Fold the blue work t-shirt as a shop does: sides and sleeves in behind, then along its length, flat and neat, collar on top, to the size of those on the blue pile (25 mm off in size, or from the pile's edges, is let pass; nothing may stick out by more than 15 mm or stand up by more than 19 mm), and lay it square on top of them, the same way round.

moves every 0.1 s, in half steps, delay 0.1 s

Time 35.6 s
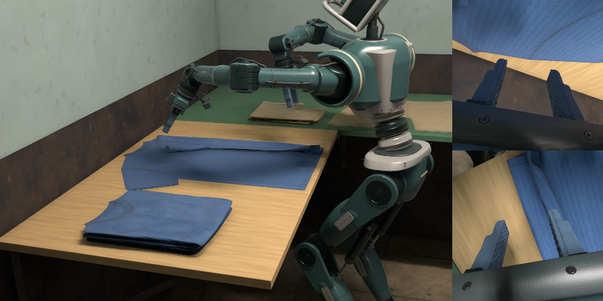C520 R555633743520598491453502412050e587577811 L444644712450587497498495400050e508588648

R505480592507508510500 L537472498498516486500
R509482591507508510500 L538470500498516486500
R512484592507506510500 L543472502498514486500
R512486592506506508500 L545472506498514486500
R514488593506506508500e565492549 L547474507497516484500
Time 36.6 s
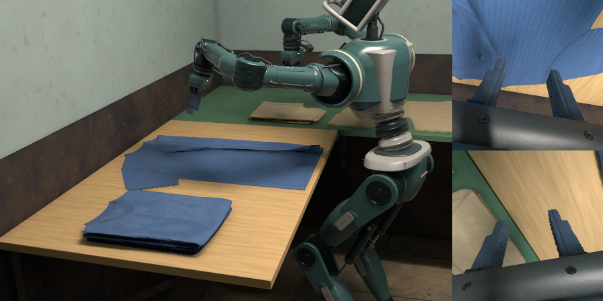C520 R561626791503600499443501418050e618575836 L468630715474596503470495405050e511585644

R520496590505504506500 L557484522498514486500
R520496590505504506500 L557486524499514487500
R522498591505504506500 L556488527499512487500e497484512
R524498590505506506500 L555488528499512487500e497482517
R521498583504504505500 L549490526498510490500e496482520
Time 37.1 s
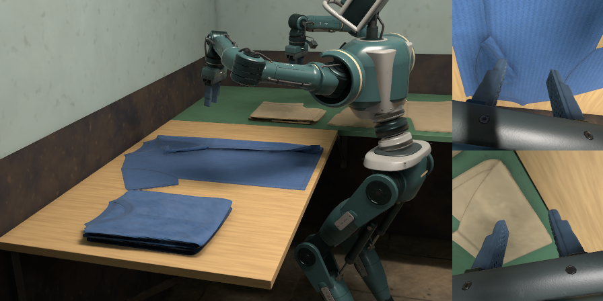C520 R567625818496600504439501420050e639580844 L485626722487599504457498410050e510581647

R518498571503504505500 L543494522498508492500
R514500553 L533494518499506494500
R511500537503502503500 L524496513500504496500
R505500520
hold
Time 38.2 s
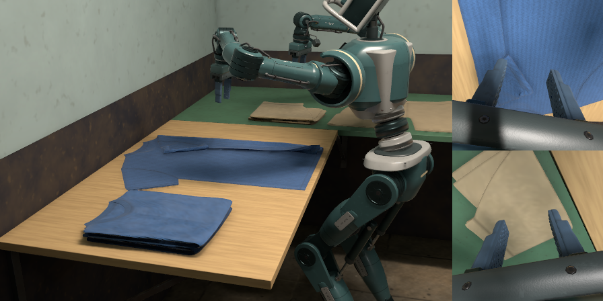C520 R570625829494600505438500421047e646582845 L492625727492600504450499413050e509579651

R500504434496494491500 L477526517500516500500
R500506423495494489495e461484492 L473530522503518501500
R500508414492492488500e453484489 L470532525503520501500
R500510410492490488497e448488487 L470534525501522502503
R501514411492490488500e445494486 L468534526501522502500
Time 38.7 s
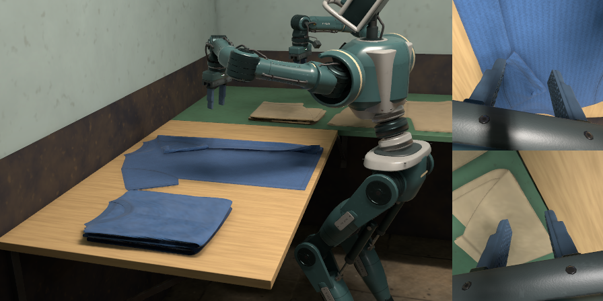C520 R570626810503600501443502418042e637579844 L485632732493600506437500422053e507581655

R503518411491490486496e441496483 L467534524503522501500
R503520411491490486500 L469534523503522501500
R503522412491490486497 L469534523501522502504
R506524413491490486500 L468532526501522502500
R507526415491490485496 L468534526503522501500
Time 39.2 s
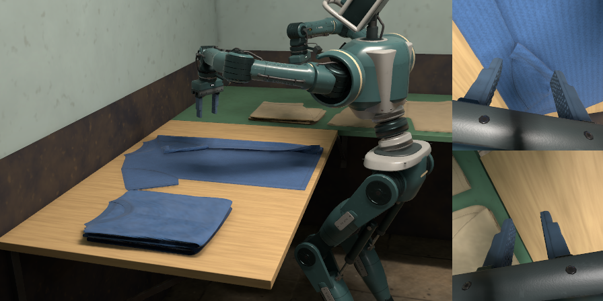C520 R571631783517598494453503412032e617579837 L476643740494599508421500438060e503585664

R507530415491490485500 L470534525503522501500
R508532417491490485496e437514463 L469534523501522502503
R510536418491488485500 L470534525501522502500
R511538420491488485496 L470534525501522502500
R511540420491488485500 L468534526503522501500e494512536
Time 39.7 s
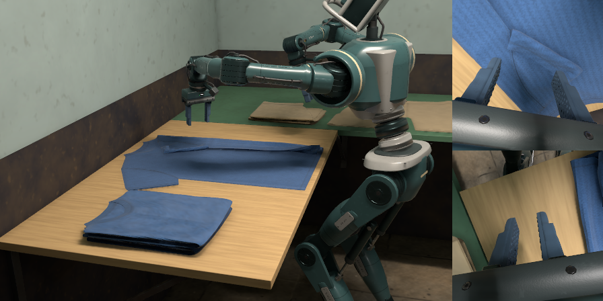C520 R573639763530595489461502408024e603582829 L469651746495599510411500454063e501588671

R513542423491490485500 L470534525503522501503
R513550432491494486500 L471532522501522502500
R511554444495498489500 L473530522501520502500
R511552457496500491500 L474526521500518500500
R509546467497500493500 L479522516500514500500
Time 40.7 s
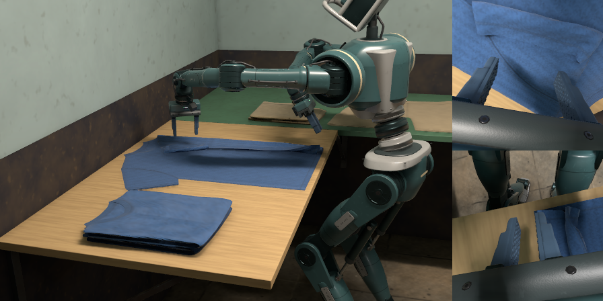C520 R579660738547587484468500405020e586599814 L457664755497599513402500482069e500597687

hold
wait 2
R498502501 L500502500
R496504502 L498506501
R494508501 L498512501
R492512502 L498516501
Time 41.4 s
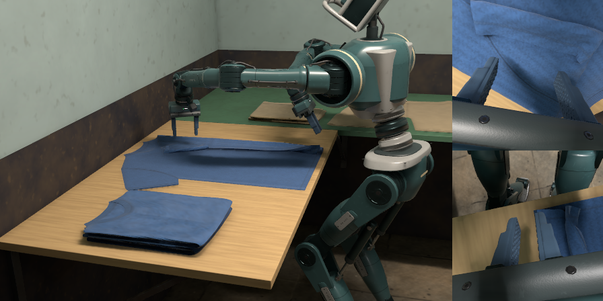C520 R578661738547587484468500405020e586599814 L457665756497599513402500482069e500597687

R489514501 L496520502
R489516501e495500494 L497522503502500499500
R490518498e494502492 L499522503e501508502
R490516498 L499522498
R491516495 L499522498500498500500
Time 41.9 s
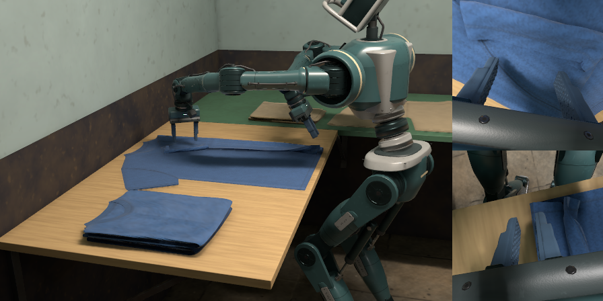C520 R575665738547587484468500405020e584601812 L456671756498599514402500482069e500600688

R491518495 L500522496
R493518494 L501516488
R492516493 L504512480
R493516490 L505506478
R495516489 L505502478500500500497
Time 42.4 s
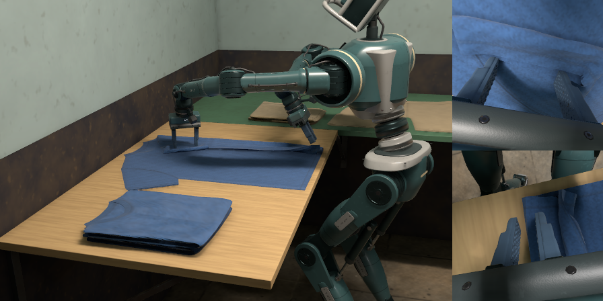C520 R573669736547587484468500405020e583603810 L457675753498599514402500481069e500601686

R497516488 L502500477
R496514486 L504500476
R495510485 L505500478
R494508483 L505500478
R496504482 L505502478
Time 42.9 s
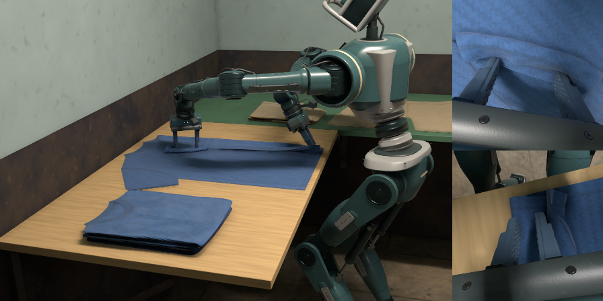C520 R572673732547587484468500405020e581606807 L458675747498599514402500481066e500601679

R495502480 L504502476500500500503
R495502480 L504500476
R497502479 L504500476500500500497
R498502481 L505500478
R498500481 L505500478
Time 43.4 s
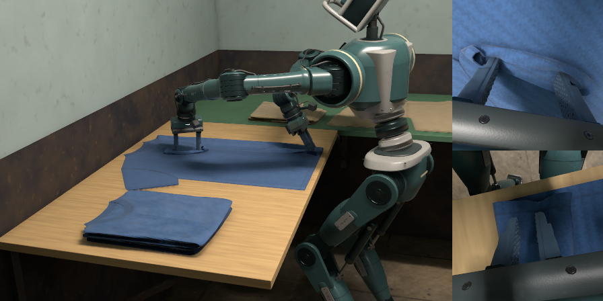C520 R571674727547587484468500405020e579607802 L459675740498599514402500481066e500600672

R497500479 L504500476e501492479
R497500479 L504500476
R498502481 L502500477
R496502482 L505502478
R497500479 L505500478500500500503
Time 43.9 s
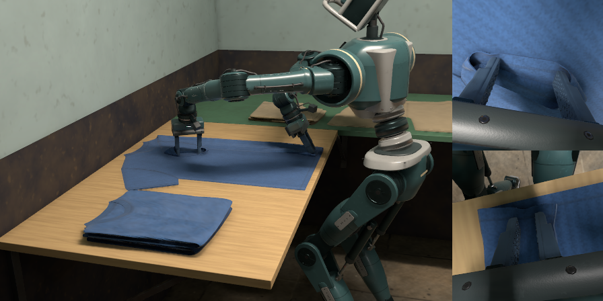C520 R570674721547587484468500405020e577608797 L460675734498599514402500481066e501599665

R499500478 L504500476
R498500481 L504500476500500500497
R498500481 L505500478
R497500479 L505500478
R497500479 L505500478
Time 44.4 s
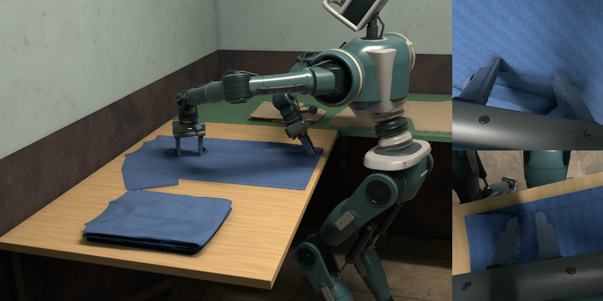C520 R570674716547587484468500405020e576609793 L461675728497599514402500481066e503599660

R495500480 L504498476
R496500482 L503496479
R494496483 L504490480
R495490485 L503486483500500500503
R496486486e498506490 L501484484
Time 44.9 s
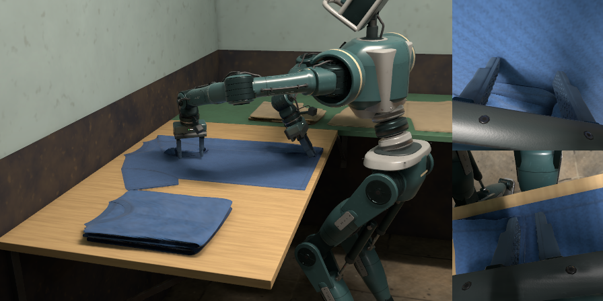C520 R569673711547587484468500405020e574609787 L463674722497599514402500481068e505599654

R496484491e502520495 L502482486e508490488
R497484493e503526497 L503482488
R497486495e503522497 L502484490
R498490496e503522497 L501492493
R499494498e502512499 L500492496
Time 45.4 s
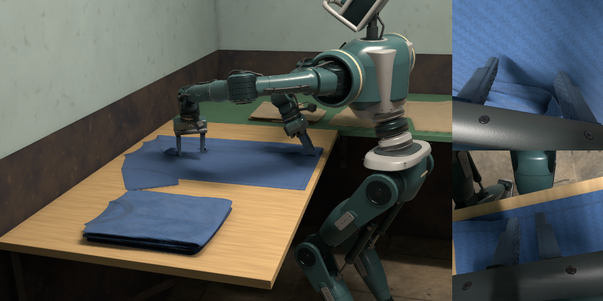C520 R568669709547587484468500405020e575614786 L463669719497599514402500481069e506597650

R500498500e499504498
Re499502498 L500498500
hold
hold
R498494505501500502500 L499496507500502500500
R495490513502500504500 L497492517
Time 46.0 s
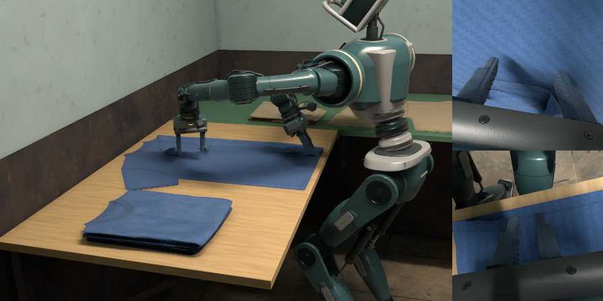C520 R568669709547587484468500405020e575615786 L463669719497599514402500481069e506597650

R494484525503500505500 L494486529500504500500
R492480535503500507500 L492484539500506500500
R490480540504500509500 L492484545500508500500
R489484543502500510500 L491488548498508501500
R487488543503500512500 L491492548498508501500
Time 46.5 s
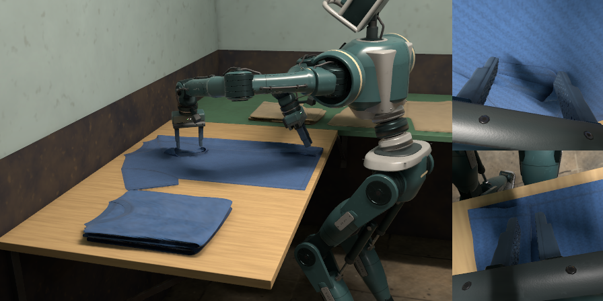C520 R566664716542590486468500405020e576611792 L461665727498599514401500486069e504596657

R486494546505500511500 L490496551500506500500e490490549
R488500545504500509500 L490500551e491494548
R488504545504498509500 L490504549500502500500
R488508545504500509500 L491510548
R487512543502500510500 L491510548
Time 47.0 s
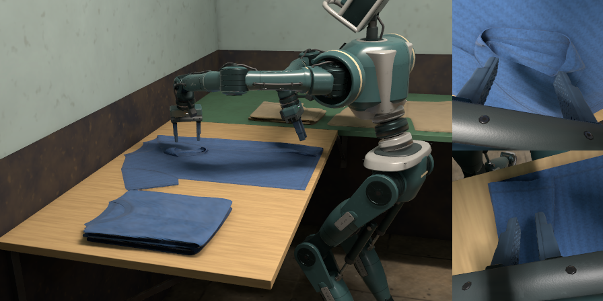C520 R562664729532594490469500405020e580607803 L459665741499599514400500491069e500596673

R487516543502500510500 L493514547
R487518539504500509500 L494518545
R485526529503500507500 L495528531
R486532517503500507500 L495534518
R490530507 L497532503
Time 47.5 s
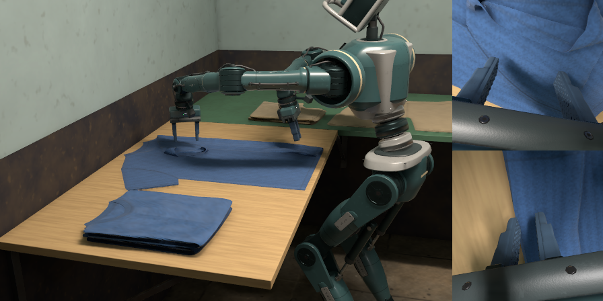C520 R558669739524597492468500405020e583608809 L457670752499599514400500491069e500600684

R494522501 L498524496
R497512495 L500514491
R497506493 L500508487
R497504488 L500504480
R495504485 L500504476
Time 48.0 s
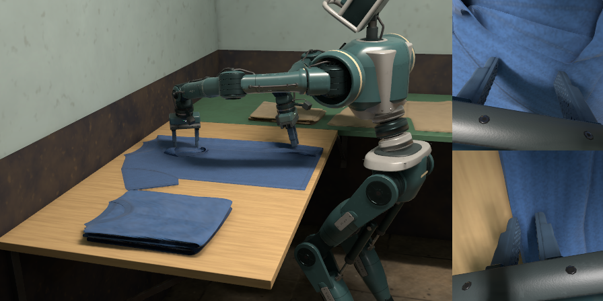C520 R557673739523597493468501405020e582609808 L457675751499599514400500491069e500602683

R493504481 L499502474
R493504481 L500502471e500490476
R496502482 L500500471
R494502483 L500500471
R495502480 L500500471
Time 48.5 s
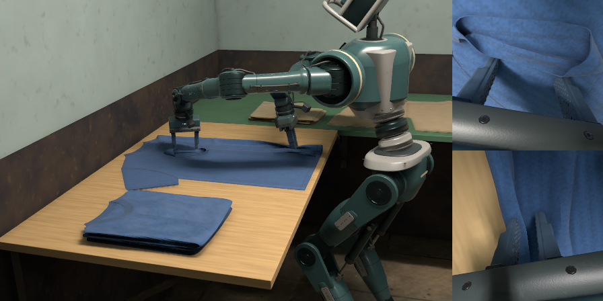C520 R556674734523597493468501405020e580610803 L457676743499599514400500491069e500600675

R496502482 L500500471
R496502482 L501500473
R496500482 L499500474
R496500482 L498500472
R495500480 L500500471
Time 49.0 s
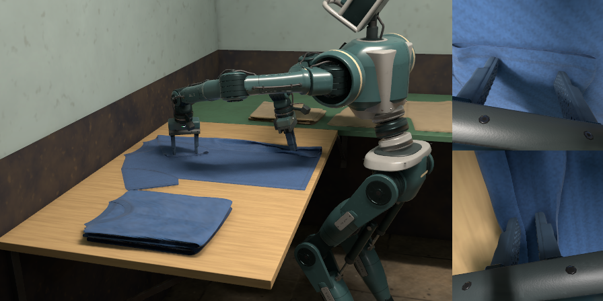C520 R554674729523597493468501405020e578610798 L457676736499599514400500491069e501600669

R495502480 L500500471
R496500482 L500500471
R494500483 L500500471
R494500483 L500500471
R495500480 L498500472
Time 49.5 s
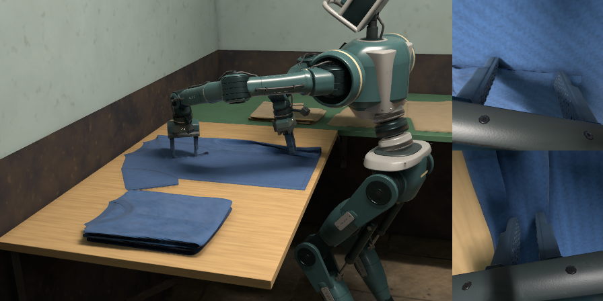C520 R553674724523597493468501405020e577611795 L457676729499599514400500491069e502600663

R495500480 L498500472
R496500482 L500502471
R496500482 L501500473
R494498483 L501498473
R494496483 L501494473
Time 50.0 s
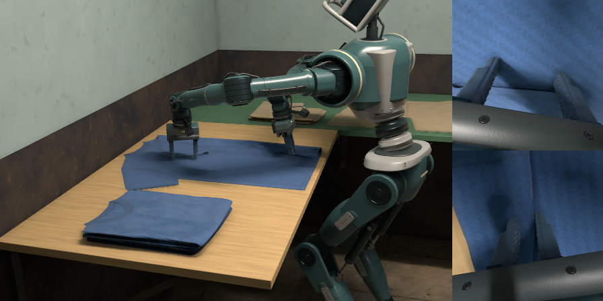C520 R552674719523597493468501405020e575611790 L457676721499599514400500491069e504600657

R494490487 L500490476
R498484490 L500484480
R497482495 L501480482
R497484495 L501478484
R498486496e501508497 L499482487
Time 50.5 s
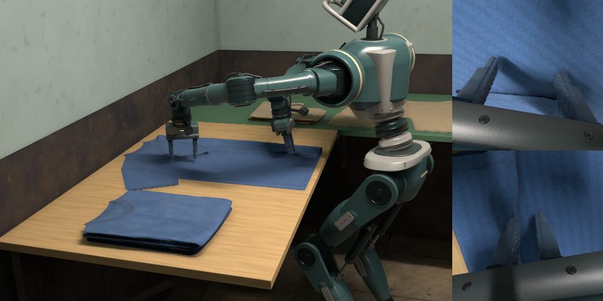C520 R551671716523597493468501405020e574609786 L457672715499599514400500491069e506599651

R499490498e502514499 L498486492
Re503512501
hold
hold
R500500500
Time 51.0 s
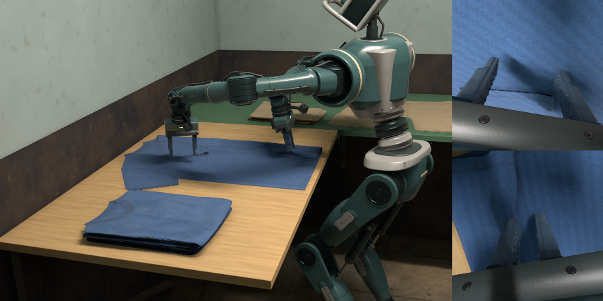C520 R551669715523597493468501405020e575612786 L456669713499599514400500491069e506598650

R500496500500500500503 L500498500500498500497
R497484503 L501490497500496500500
R495468509500500500505 L500480496498494501492
R495446518 L502470495497490499500
R495430527501500502504 L504458494497486499490
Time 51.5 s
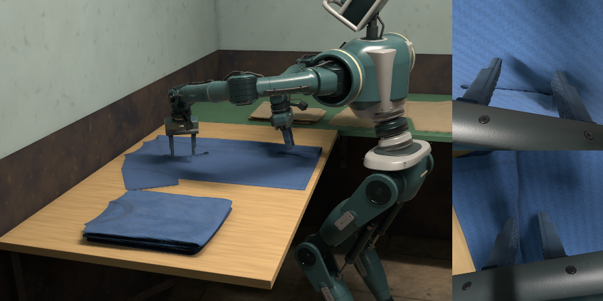C520 R550666716523597493468501405026e575610787 L456667712498599513401500488058e506598650

R495420546502502504500 L506450493497482499500
R495420566503504507500 L508446494497480499495e507478490
R498430585506506513500 L514446496497480499500
R500440595507510515503 L519446498495480498500
R505450601507510515500 L526448503495480498500
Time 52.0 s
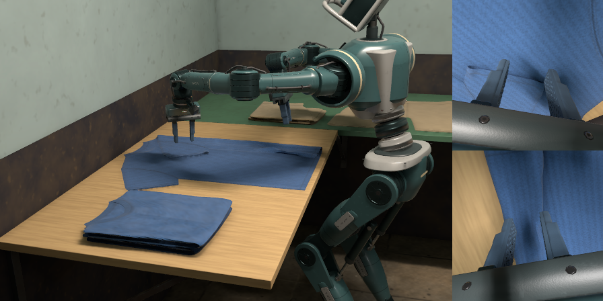C520 R549645734516599495465501407033e580597804 L459653711497599510405500470044e508593646

R507458605509508514500 L532450512497482497500
R510464608509508514500 L537452518497482497500
R513468609508508512500e564468576 L541456521497484497497
R516472610505508511500e571470573 L543462526497486497500
R517476609505508511503 L545466530497486499500
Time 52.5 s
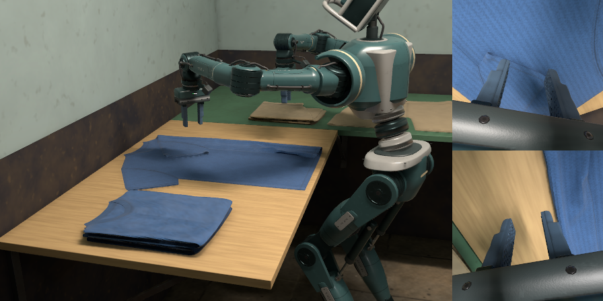C520 R551635759504600500457502410033e592591821 L467641714497600506410500456041e509590646

R520480610507506510500 L546470532497486499500
R521482612506506508500 L544472533497488497500
R521486612504506509500 L545474534497488497500e496476520
R521488612504506509500 L547478535498488496500
R523490611506506508500 L548480537499490498500
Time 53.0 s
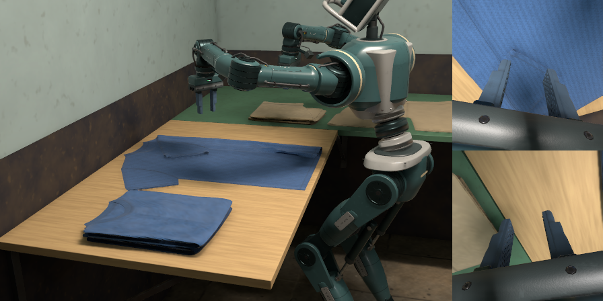C520 R556630790494600504452501412036e614589838 L479633722498600503416500445041e508585650

R525492610506506508503 L548484537497490499500
R525494610506506508500 L549486539497490499500
R524494608504506509500 L549488539499490498500
R522496595503506507500 L542490533499492498500
R520498581504504505500 L535492528499494498500
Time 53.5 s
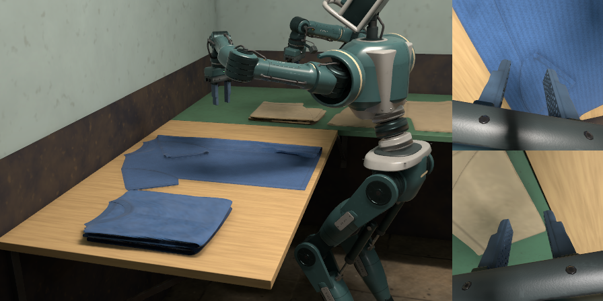C520 R562627820486599509447500415039e636592846 L493629732499600501422500437041e506581657

R514498564504502505500 L528496522499494498500
R509500544 L520498515
R506500522501502502500 L510500508
hold
hold
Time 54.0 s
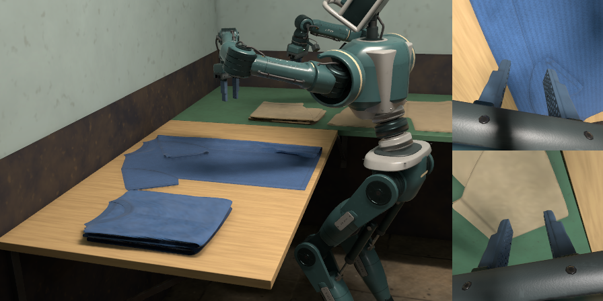C520 R566627835482598511445500417039e646594847 L499627738500600500425500434041e505580662

hold
R500500500
hold
B500501502
B500505507
B500509515
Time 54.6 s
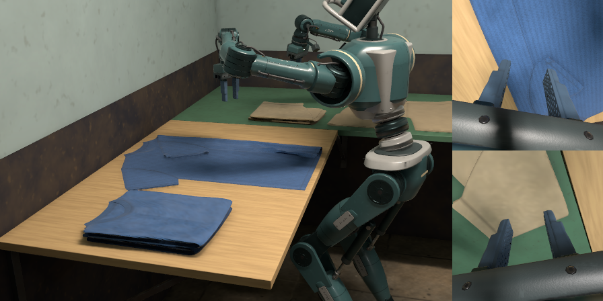C520 R565627834482598511445500416039e646594847 L499627737500600500425500434041e505580662

B500514523
L499500498 B499519531
B499523538
B499527544
B499530549
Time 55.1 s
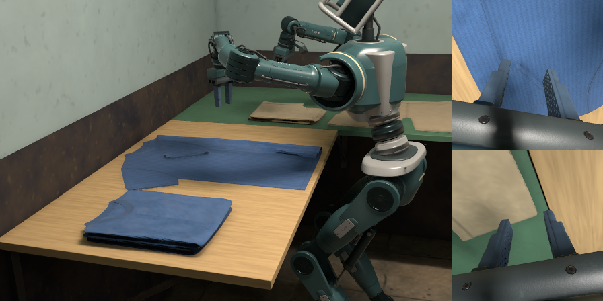C520 R544627817481598509456500410039e622594840 L491627712500600500434500425041e507580638

B498533554
B498535557
B498536560
B498537561
B497537562
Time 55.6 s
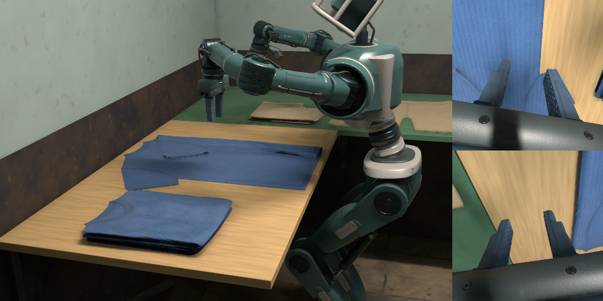C520 R514627782480598505476500403039e586594821 L485627668500600500452500412041e516580599

B497537561
B498536560
B498534557
B498532553
B499529548
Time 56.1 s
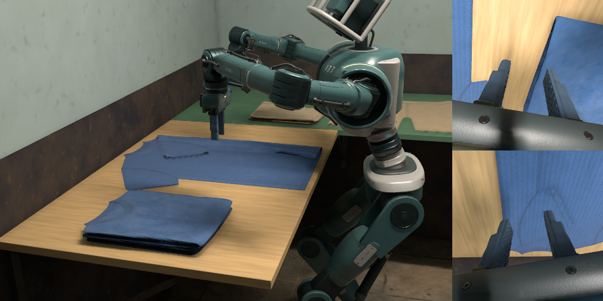C520 R493627740479598500498500400039e554594794 L489627623500600500472500404041e535580562

B499526543
B499522536
B499518529
B500513522
B500508514
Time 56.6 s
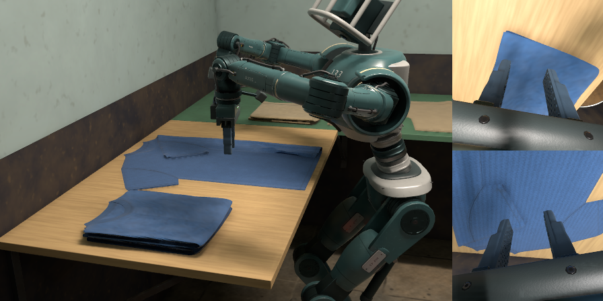C520 R485627714479598498511500401039e539594776 L496627597500600500485500401041e549580543

B500503506
hold
hold
hold
hold
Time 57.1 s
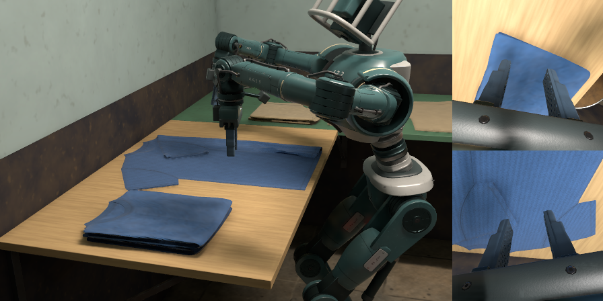C520 R484627713479598497512500401039e538594774 L497627596500600500486500401041e550580542

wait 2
E493499
E470494
E440488
E415483
E409483
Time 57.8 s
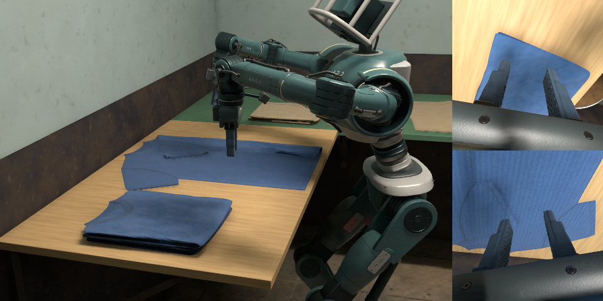C520 R484627713479598497512500401039e538594774 L497627596500600500486500401041e550580542

E426486
hold
hold
hold
hold
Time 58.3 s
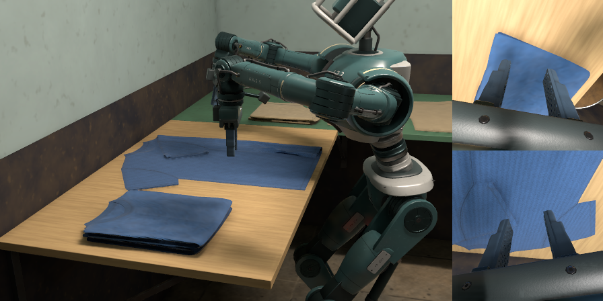C520 R484627713479598497512500401039e538594774 L497627596500600500486500401041e550580542

hold
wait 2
R493500493500500502500 L505500507500500498500
R485500485 L513500516
R476502478499500504500 L519502527499502496500
R468502471499500506500 L525502534499504494500
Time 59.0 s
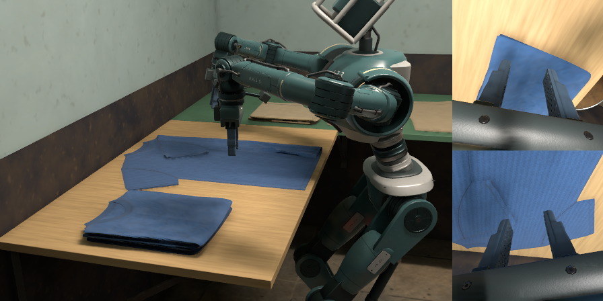C520 R482627710478598497512500401039e535594772 L499627598501600500486500401041e549579543

R458504463500498508500 L532504543498504490500
R451508456498498511497 L538508550498502490497
R446512451498498511500 L543512555498504488500
R443512448498500513500 L546514559498504488500
R441516448498500513500 L546516559498504488500e470488534
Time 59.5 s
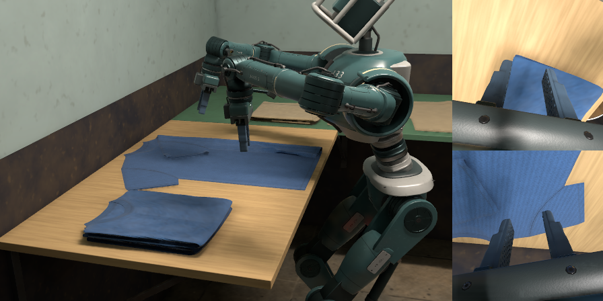C520 R470629699470595496513500401036e527594762 L509629610510599498482499402038e543578548

R442520450498498513500 L548520558497504486500
R442522452499498514500 L548522558497504486500
R440524452497498515500 L547526556497504486500
R441528454497498515500 L545530553497506486497
R443534456497498515497 L545534553497506486500
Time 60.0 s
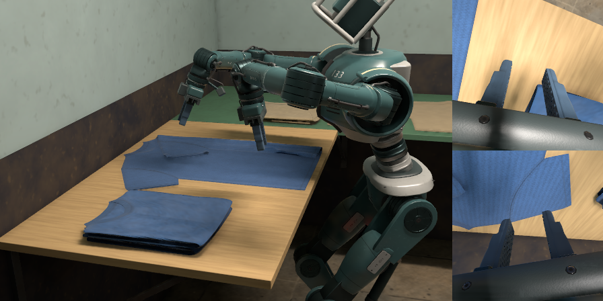C520 R456634687460592494514500401036e521597752 L520635624520598494479499402038e535577557

R443536458499500514500 L546536550497504484500
R444538460499500514500 L546538548497504484500e466510549
R444540462497498517500 L543542547497506484500
R444542464497498517500 L543544545497506484497
R445546466497498517500 L544548541497504484500
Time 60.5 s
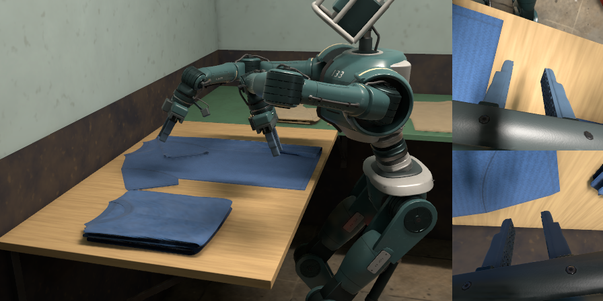C520 R441644675449585492515500401033e516602740 L533645638533594490473499404035e526580570

R445548468497498517500 L544550539497504484500
R446552474499498514497 L542552537497506484500
R449554477498498513500 L539552533497506484500
R456554480 L533556526
R465556486499500504500 L528556521
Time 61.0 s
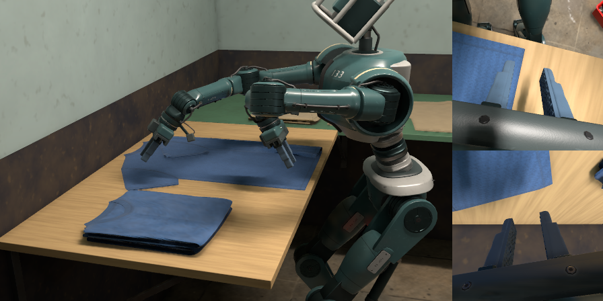C520 R425659667437577489517500401030e514611724 L545660649547587484468500405032e518592585

R474550491 L521550514500500500500e493522526
R479544496 L516542511
R485532497 L509532506
R489524498 L507524503
R494512499 L505512503
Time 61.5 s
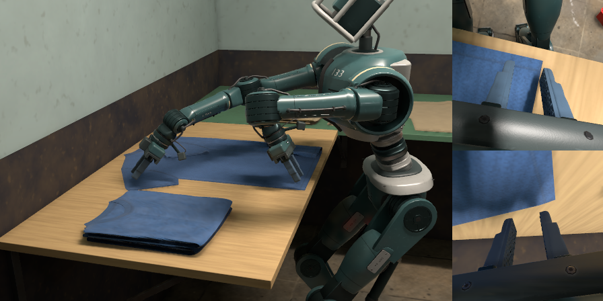C520 R419670665437577489517500401030e514615715 L550671652548586484468500405032e517597590

R498504500 L502504502
hold
hold
R502502498 L500502500
R504506497 L500506500
R505508495 L502508500
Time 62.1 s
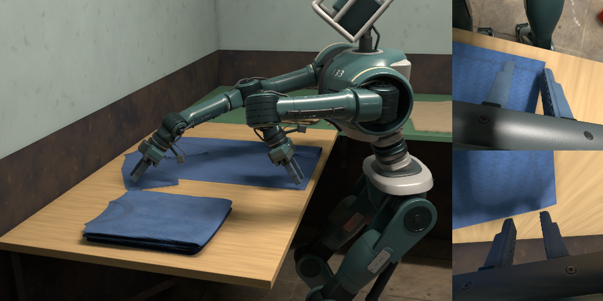C520 R419672664436576489517500401030e515616713 L550672652547587484468500405032e517598590

R506508497 L504508499
R506508497 L504508499
R504508497 L502508500
hold
hold
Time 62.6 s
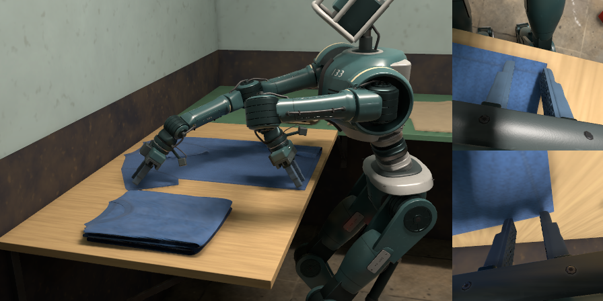C520 R420674663436576489517500401030e515617713 L551675652547587484468500405032e516600590

hold
R500502500
R500504500 L500502500
R500506500500500500496 L500506502500500500495
R500506502 L501506504
R499506504500500500495 L501504506500500500494
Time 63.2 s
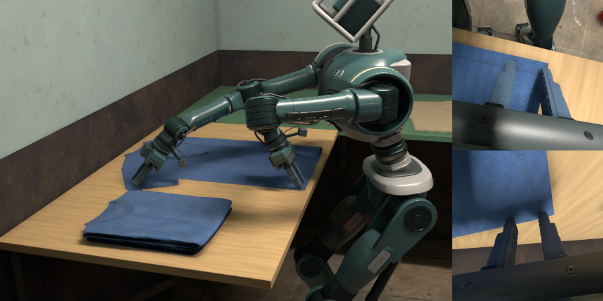C520 R420675663436576489517500401026e515618713 L551675652547587484468500405027e516600591

R499506506 L501502506
R499506506500500500496 L501504506500500500493
R499506504500500500493 L503506506
R499506504500500500493 L503506504500500500496
R501508504 L501506504
